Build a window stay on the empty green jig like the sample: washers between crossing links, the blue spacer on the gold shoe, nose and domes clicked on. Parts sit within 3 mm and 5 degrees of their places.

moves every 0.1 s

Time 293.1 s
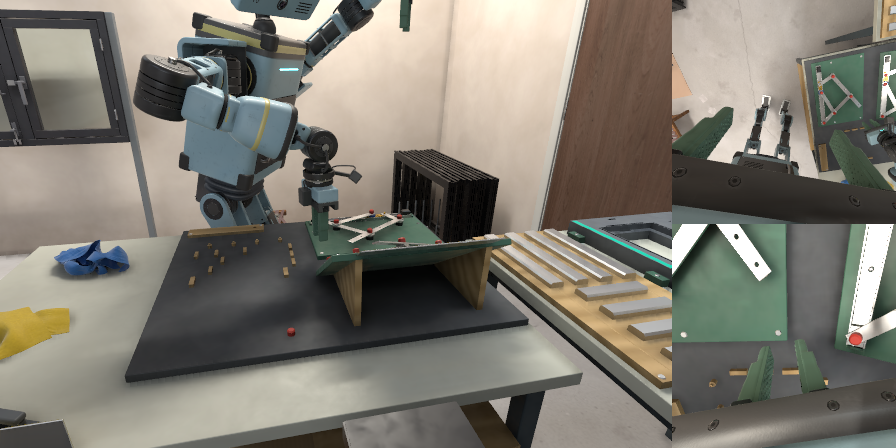C522 R491594454501600500539499408026e423511437 L553477560501600500478500403110e520458620

R465500448
R470500444500501500500
R476501442
R485500438500501501500
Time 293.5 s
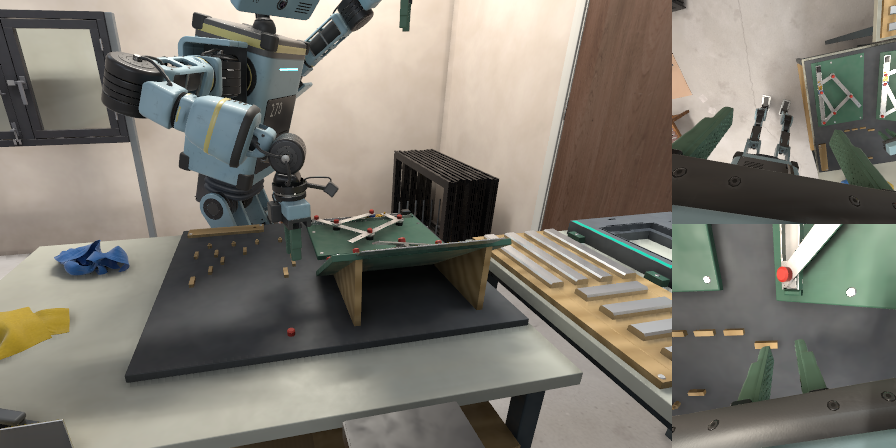C522 R478594430501600500538500407026e408509439 L553477560501600500478500403110e520458620

R494500437
R503501437499501500500
R508501438499501500500
R509502442
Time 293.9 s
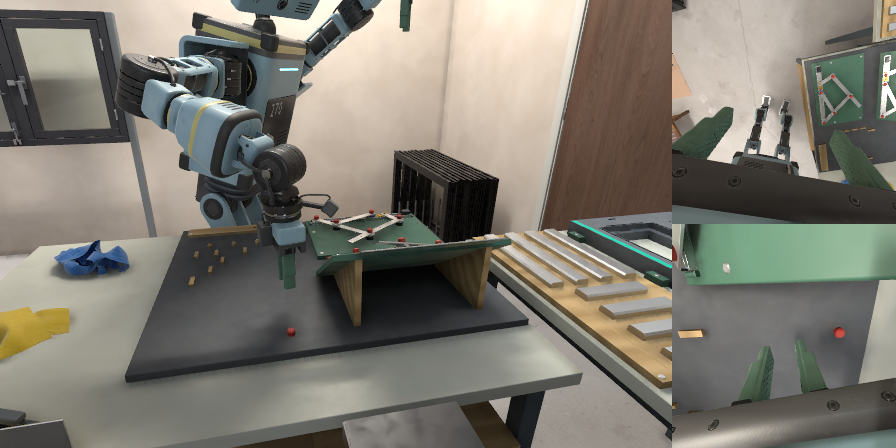C522 R479594403501600500537500407026e415510438 L553477560501600500478500403110e520458620

R509503447e539504497
R508508457e539505499
R506513471
R503514485
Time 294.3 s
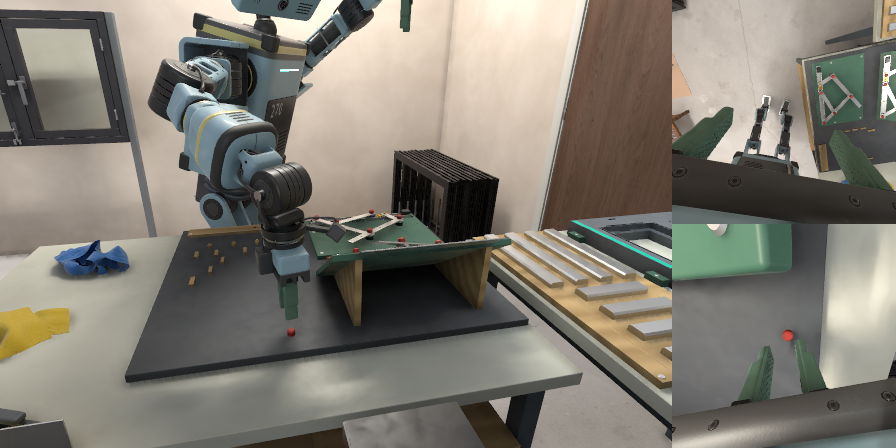C522 R481598388501600501537500407026e430513437 L553477560501600500478500403110e520458620

R502507494499501500500
hold
hold
hold
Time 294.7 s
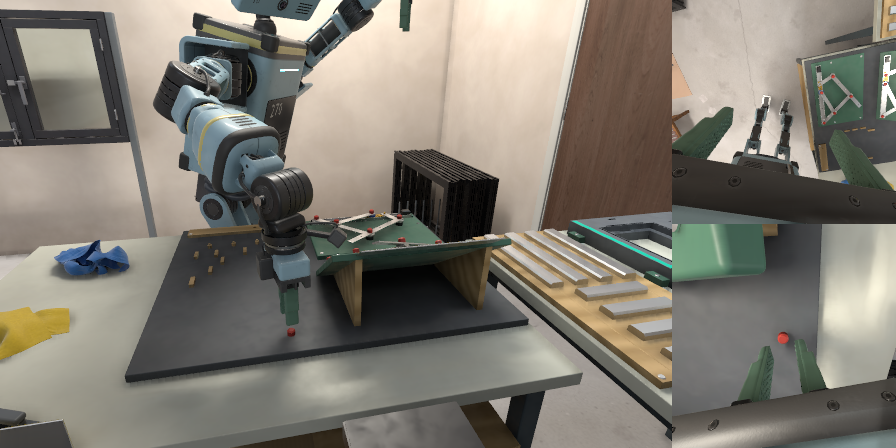C522 R482600386501600500536499407026e433514438 L553477560501600500478500403110e520458620

R501509501
R501516502
R500517501
R500514501
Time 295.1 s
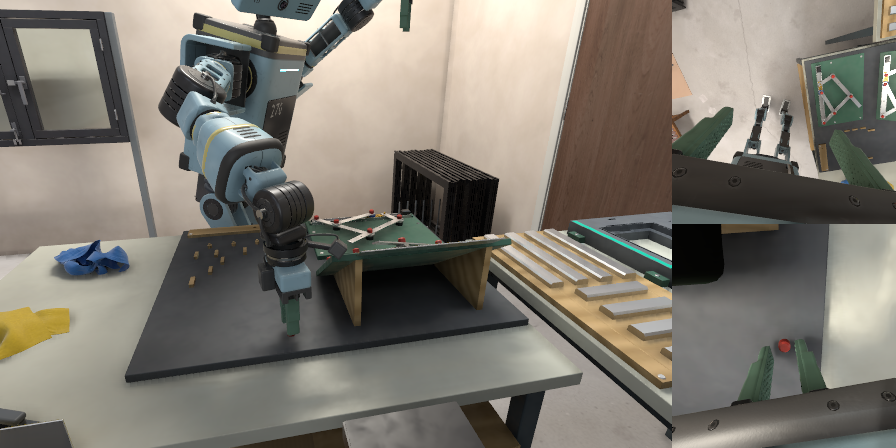C522 R482606386501600500536500407026e435516438 L553477560501600500478500403110e520458620

R500510500
R500506500
hold
R500501500
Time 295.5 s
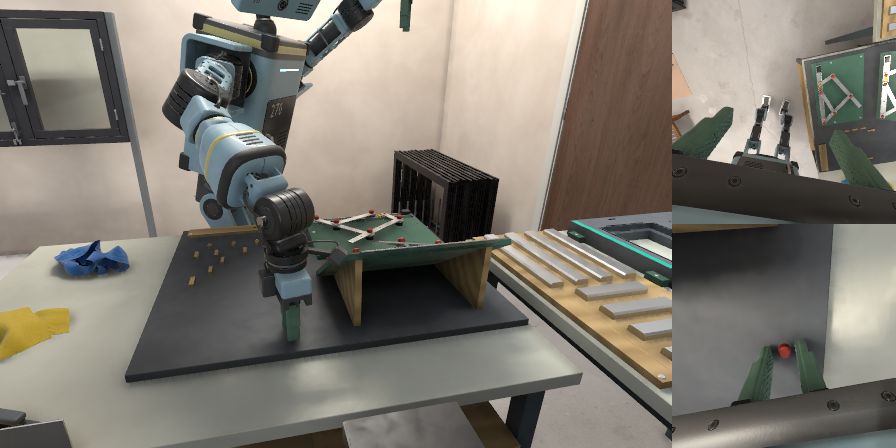C522 R482608386501600500536499407026e436518438 L553477560501600500478500403110e520458620

R500500500500499500474
hold
hold
hold
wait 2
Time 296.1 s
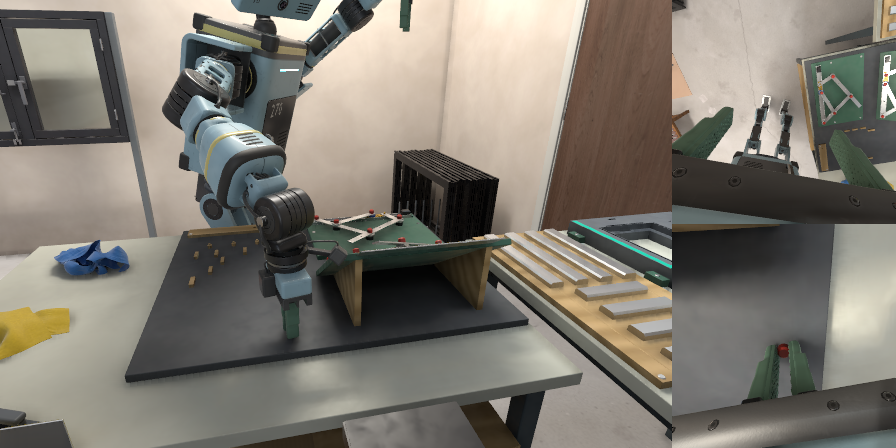C522 R482608386501600500537500407013e436518438 L553477560501600500478500403110e520458620

R499490505500502500500
R498481512500504500500
R495482526500508500500
R493489540501510500500
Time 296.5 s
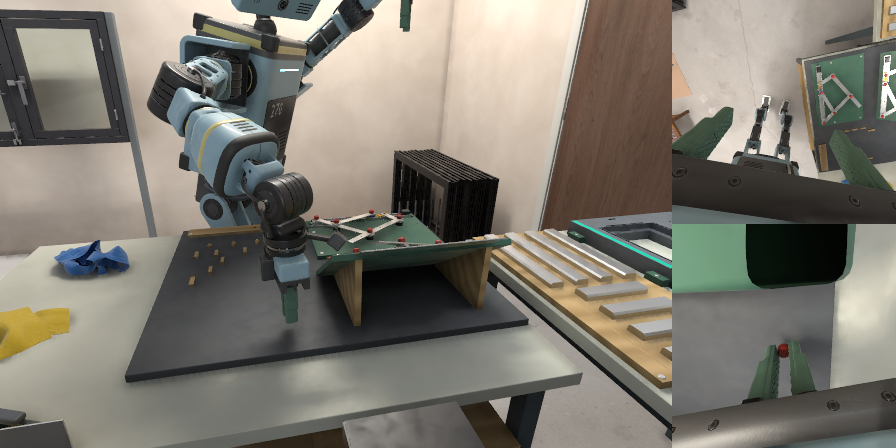C522 R481602392501600499530499405013e428513437 L553477560501600500478500403110e520458620

R492494549501511500500
R492497556501513500500
R493499560500514500500
R495499561500514500500
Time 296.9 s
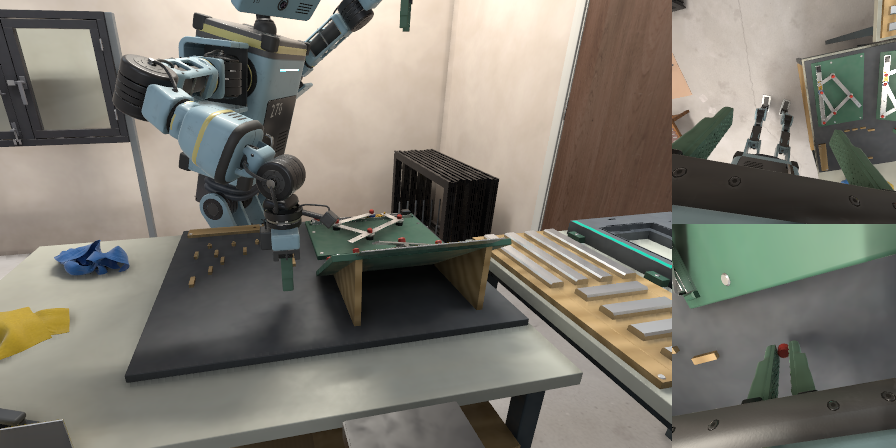C522 R478600415501600499512499401013e412511438 L553477560501600500478500403110e520458619

R501499560501514500500
R508499560501514500500
R514499558501514500500
R520498557501514500500
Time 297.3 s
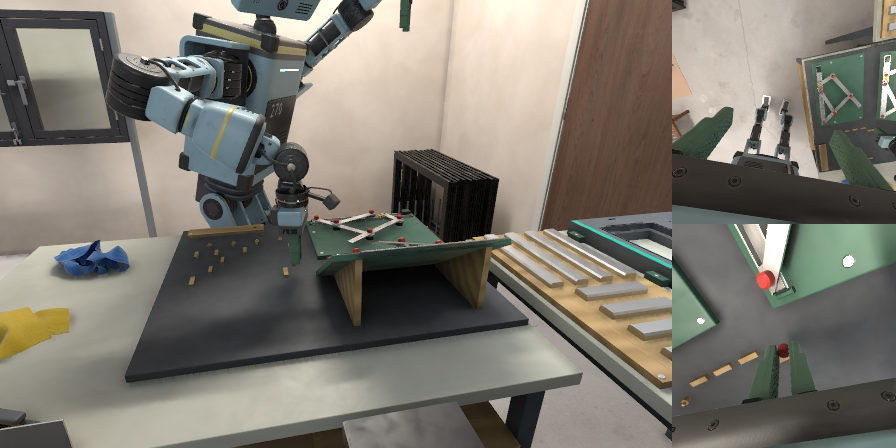C522 R480600437501600499494499400013e411510439 L553477560501600500478500403110e520458620

R524497555501514500500
R528497554501514500500e540500496
R531497551501515500500e549500499
R535495550500515500500
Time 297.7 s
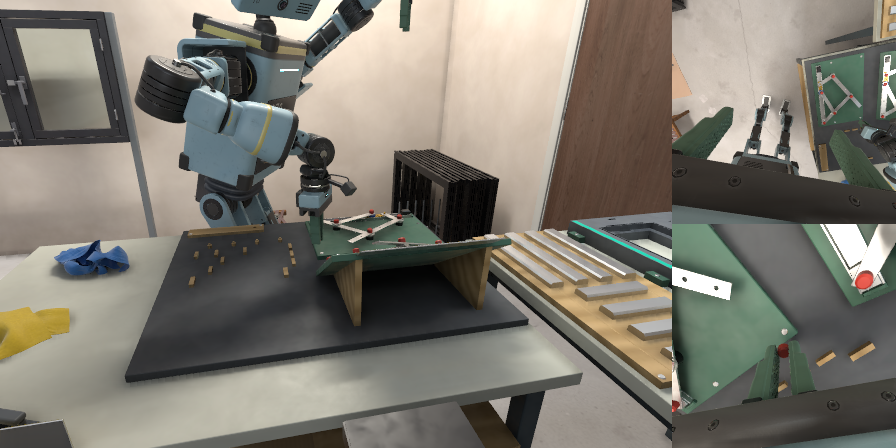C522 R491599460501600499474500403013e428511437 L553477560501600500478500403110e520458620

R535497549500514501500
R537496547500514500500
R538496546500515500500
R538496545501514500500e555502519
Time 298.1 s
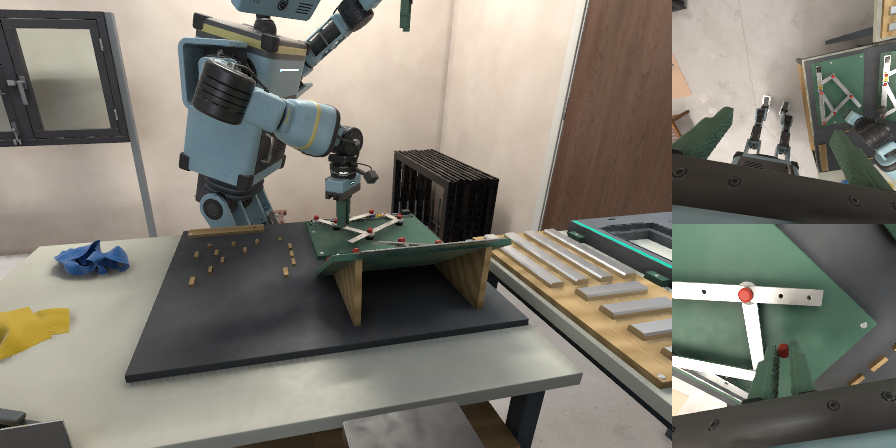C522 R507597482501600499454499411013e452513441 L553477560501600500478500403110e520458620

R539496545501514500500e553501523
R540495545500514499500e551502527
R539496545500514499500e548504530
R539496545500514500500e545505533
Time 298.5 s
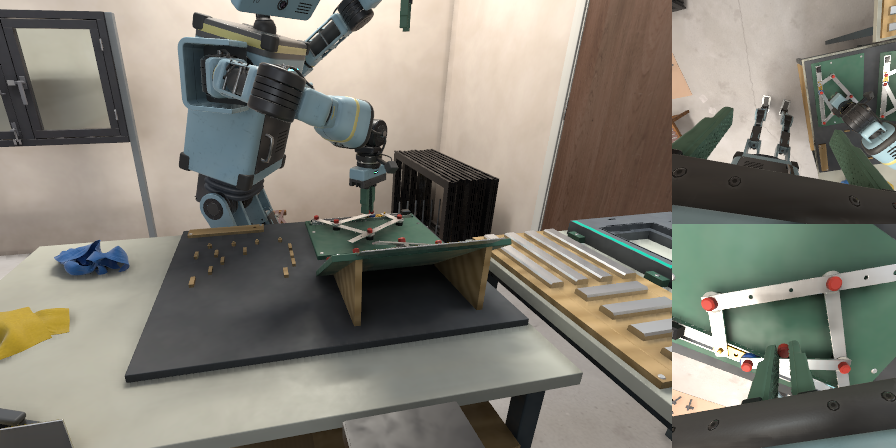C522 R526595504501600499434500425013e475514452 L553477560501600500478500403110e520458620

R534496540500512500500e538504532
R526496530500508499500e526502525
R515499517500505499500e514501515
R506499507
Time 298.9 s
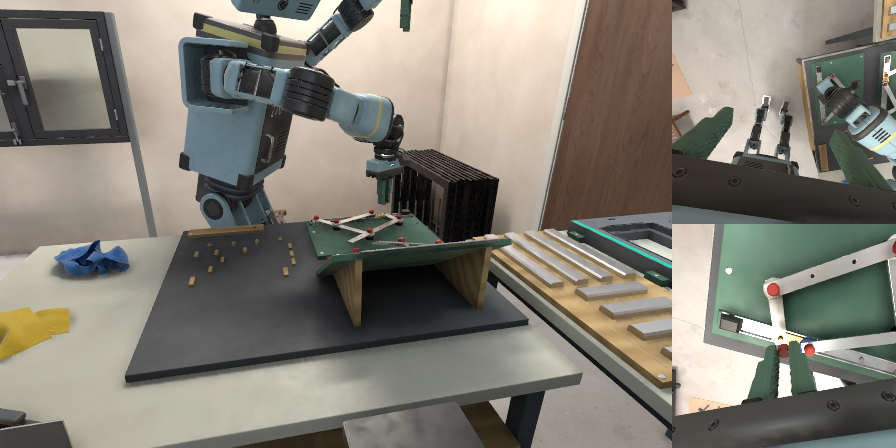C522 R538593517501600499425500434013e488515464 L553477560501600500478500403110e520458620

hold
hold
hold
R500508499
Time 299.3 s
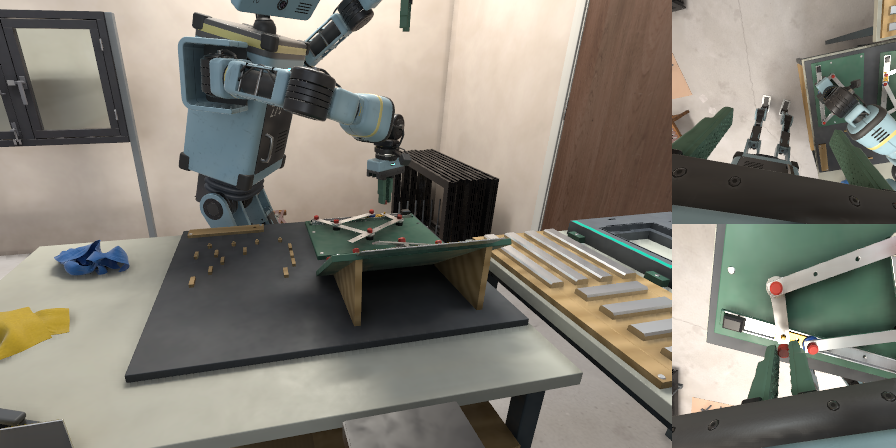C522 R538593517501600499424500434013e488515464 L553477560501600500478500403110e520458620

R501516499
R500515500
R500509500500498500500
R500506500500492500500
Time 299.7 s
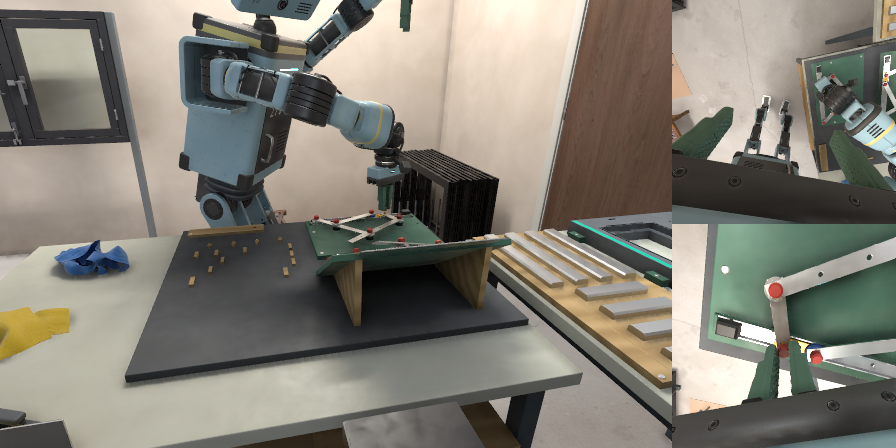C522 R539599517501600499425500434013e488518465 L553477560501600500478500403110e520458620

R500505500500485500500
R500505500500482500500
R500505499500483500500
R499504500500489500500
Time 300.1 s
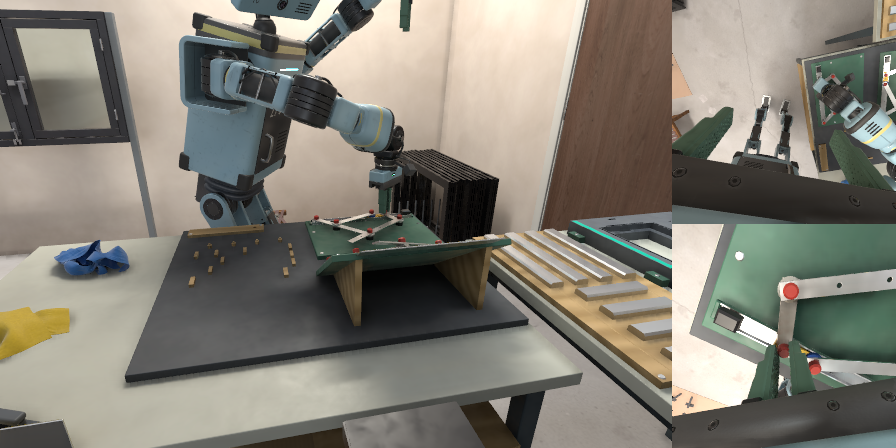C522 R539601517501600500443500418013e488519465 L553477560501600500478500403110e520458620

hold
hold
R499504500
R499506500
R499507500
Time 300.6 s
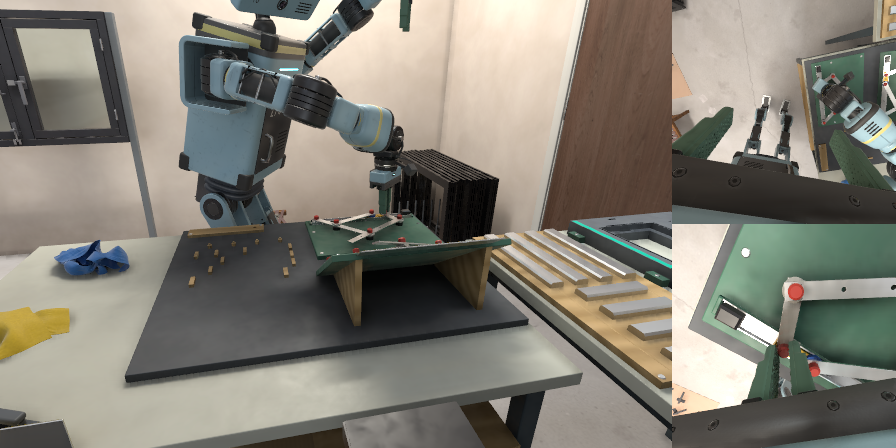C522 R539601517501600499446500416013e488519465 L553477560501600500478500403110e520458620

R499509499
R498511499
R498512500
hold
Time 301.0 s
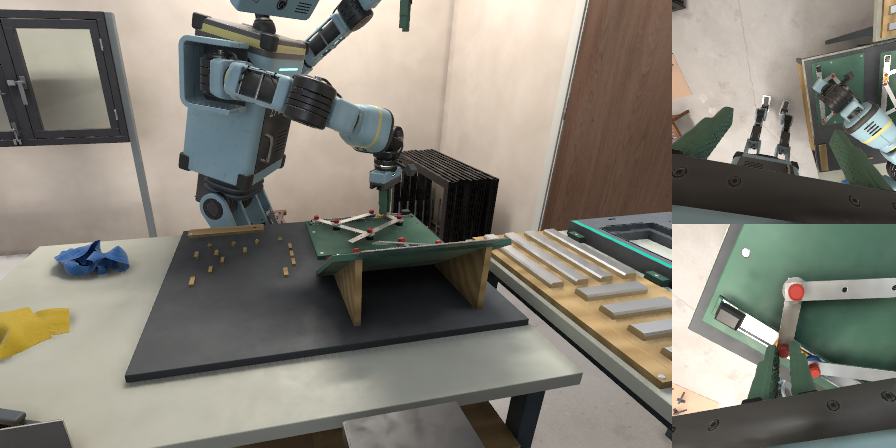C522 R539601517502600499446500416013e488520465 L553477560501600500478500403110e520458620

hold
hold
hold
R498506500e501499500
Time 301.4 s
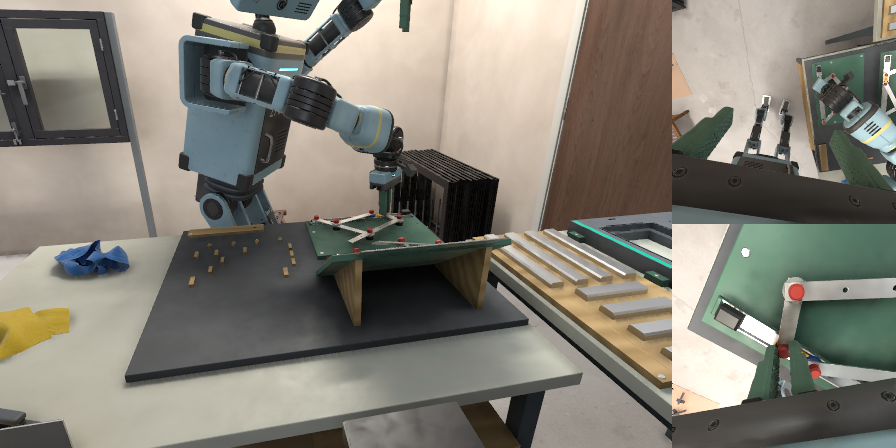C522 R539601517502600499446500416013e488520465 L553477560501600500478500403110e520458620

R499501500500500501510
R499500500500500501508
hold
hold
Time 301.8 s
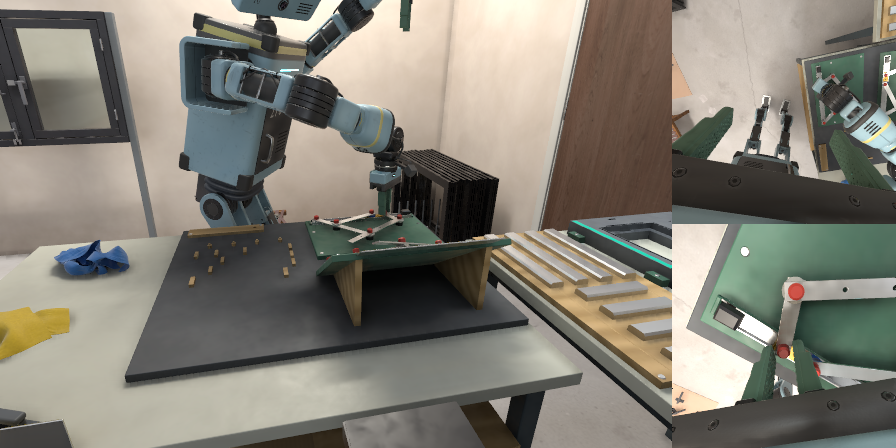C522 R538601517501600499446500416021e489519465 L553477560501600500478500403110e520458620

R499498500
R497490500
R493479500
R487466500
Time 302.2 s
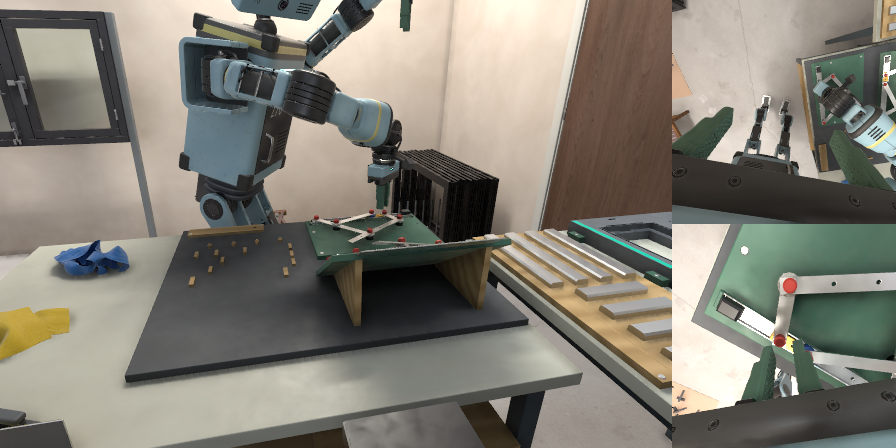C522 R536595517501600499446500416021e487517464 L553477560501600500478500403110e520458620

R481457500500500500540
R479453500500500500540e487474486
R480455501501500501540e488474489
R485464501501500501528
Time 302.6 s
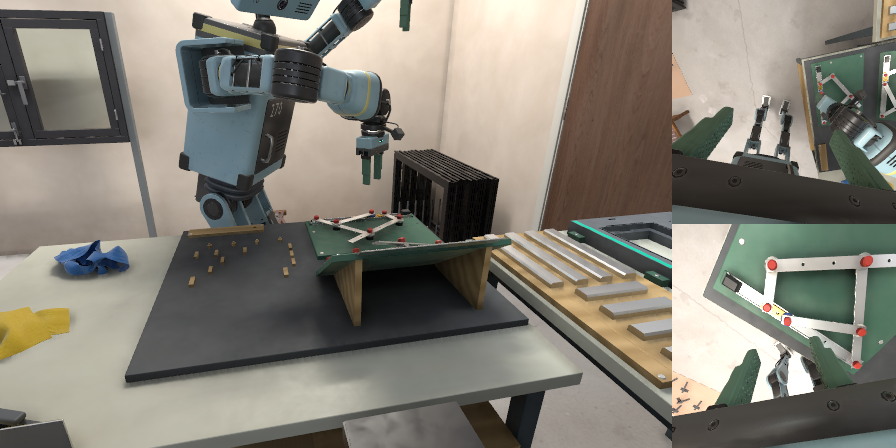C522 R528575517501600500446501416064e482506458 L553477560501600500478500403110e520458620

R489476500500500501500
R494488500
hold
hold
